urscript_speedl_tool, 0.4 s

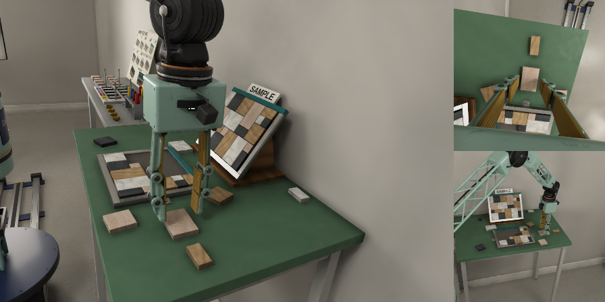R -64 333 518, -1 100 1, -88 -1 -47, 60. Base. Camera 384, 3 38 92, 100 -8 0

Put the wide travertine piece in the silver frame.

speedl(in_tool([0.006, 0.000, 0.000, 0.00, 0.00, 0.00]), a=5)
rq_move(168)
set_base([0.000, 0.000, 0.000])
